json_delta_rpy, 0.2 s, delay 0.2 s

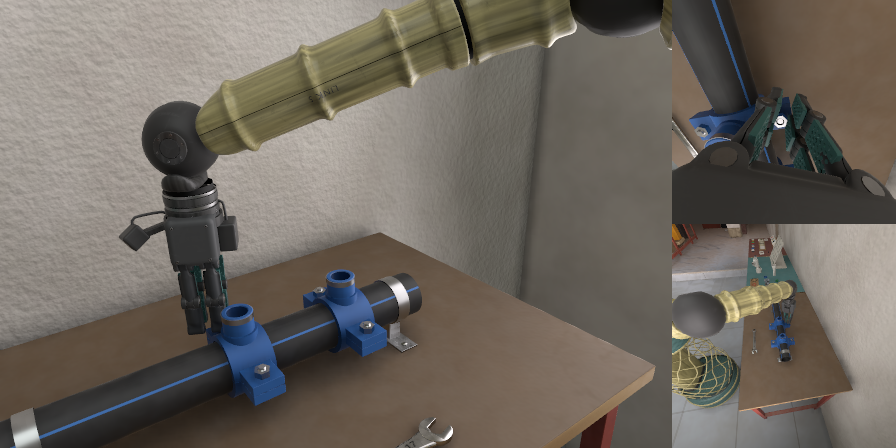R 844 38 99, 0 0 -100, 91 -41 0, 16. Camera 250 182 453, 80 -46 -37, -51 -86 -4

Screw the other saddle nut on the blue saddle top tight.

{"arm": {"position": {"x": 3.0, "y": -5.5, "z": -0.1}, "rotation": {"roll": -0.3, "pitch": 0.3, "yaw": -23.2}, "grip": 0.08}}
